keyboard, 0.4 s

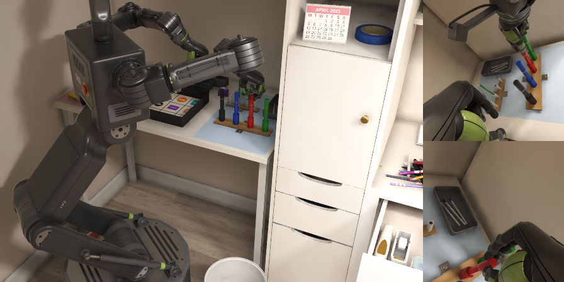R 146 865 1621, 0 100 1, 99 0 13, 7, tips 15 35 124, 23 57 125, 7 57 125, -9 40 62, -21 39 56. L -51 813 1720, 0 100 0, -98 0 -17, 8, tips 15 -30 125, 16 -63 126, 6 -43 74, -10 -40 66, -22 -39 59. Base. Camera 1006, 0 55 84, 100 0 0

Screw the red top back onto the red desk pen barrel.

R> e52 x7 ring -1 0 -3 little 0 0 -3 L> x1
